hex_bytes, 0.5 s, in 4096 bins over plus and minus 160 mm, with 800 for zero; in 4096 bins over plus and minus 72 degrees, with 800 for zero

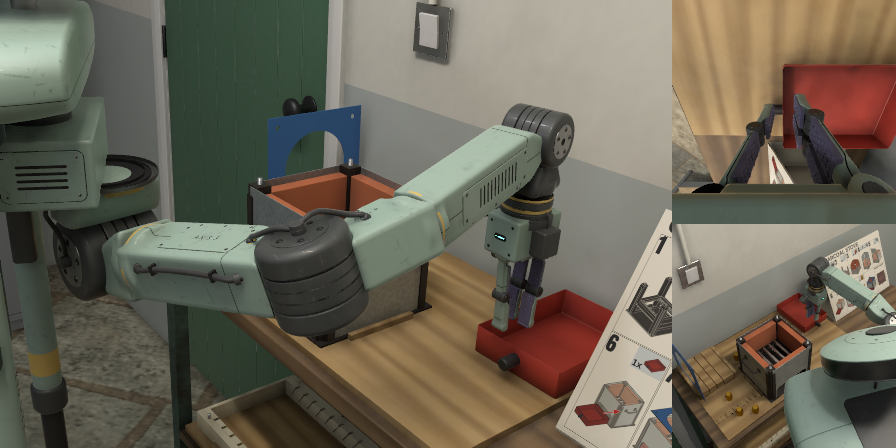R 252 503 907, 0 100 0, 80 0 60, 24. Base. Camera 600, 1 39 92, 100 -4 0

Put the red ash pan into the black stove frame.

80B7FEAE57F87F7801CCC800800800
